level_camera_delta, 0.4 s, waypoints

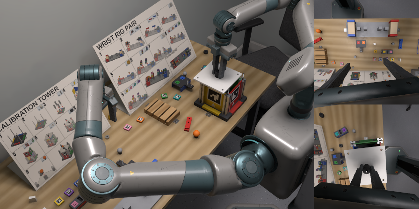R 236 1072 1232, -1 100 0, 59 0 -80, 27. L -222 1017 870, 0 100 0, -51 0 -86, 128. Base. Camera 1275, -2 71 70, 100 3 0

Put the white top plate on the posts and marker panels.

R515501511500500500490 L500500500 B500500500
